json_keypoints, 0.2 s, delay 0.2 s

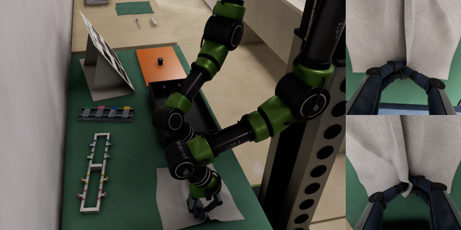R 346 61 16, 0 0 -100, 100 -4 0, 0, tips 0 2 141, 12 14 144, -12 15 145. L 355 243 25, 0 0 -100, -100 5 0, 0, tips 0 6 140, 12 -5 144, -12 -6 144. Base. Camera 589 844 864, -19 -78 -60, -97 23 0
{"right": {"points": [346.3, 61.1, 135.7, 336.4, 61.6, 15.7, 356.4, 60.8, 15.7], "thumb": [0.0, 2.3, 141.4], "index": [11.5, 14.0, 144.1], "middle": [-11.5, 14.6, 144.6]}, "left": {"points": [354.8, 243.4, 145.2, 344.9, 243.7, 25.2, 364.9, 242.8, 25.2], "thumb": [0.0, 5.6, 139.6], "index": [11.5, -4.7, 143.8], "middle": [-11.5, -6.0, 143.6]}, "base": [0.0, 0.0, 0.000]}

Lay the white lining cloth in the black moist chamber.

{"right": {"points": [345.6, 60.3, 137.9, 335.5, 60.7, 17.9, 355.5, 59.9, 17.9], "thumb": [0.0, 25.2, 124.5], "index": [11.5, -7.1, 135.0], "middle": [-11.5, -6.3, 135.3]}, "left": {"points": [355.3, 243.4, 144.9, 345.3, 243.9, 24.9, 365.3, 242.9, 24.9], "thumb": [0.0, -13.6, 128.4], "index": [11.5, 14.2, 133.3], "middle": [-11.5, 11.8, 134.5]}, "base": [-0.1, 0.1, 0.000]}
